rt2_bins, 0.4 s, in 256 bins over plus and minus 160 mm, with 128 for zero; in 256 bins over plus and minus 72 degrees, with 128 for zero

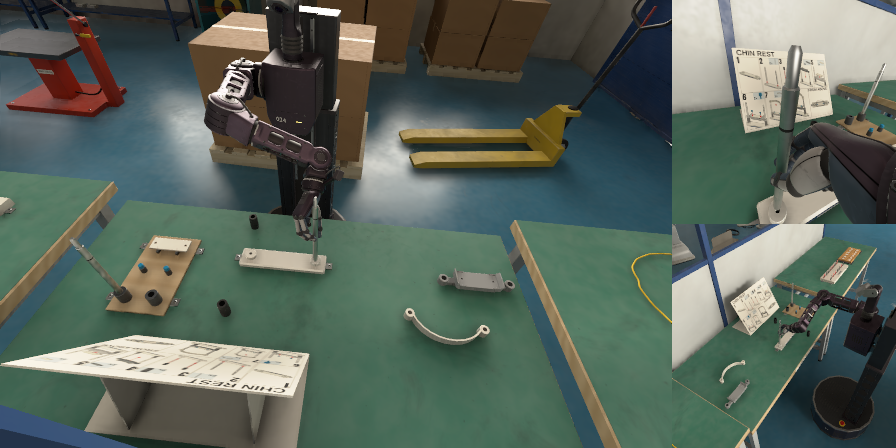R 533 180 136, 39 46 -80, 78 -62 2, 7, tips 12 32 105, 19 51 104, 3 52 104, -8 33 56, -18 33 50. Base. Camera 1042 284 741, -68 -7 -73, -16 98 6

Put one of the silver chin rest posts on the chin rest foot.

0 128 128 131 128 128 155 255 128 128 128 128 128 128 128 128 128 128 128 128 128 128 128 128 128 128
